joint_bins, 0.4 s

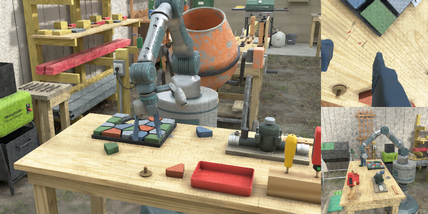R joints 14 37 94 12 55 -34, 589 -94 76, -5 19 -98, -22 96 19, 73. Torso joints 132. Base. Camera 1851 46 625, -94 -9 -33, -10 100 -1

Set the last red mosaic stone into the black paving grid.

101 160 66 109 168 43 208 128 128 128 128
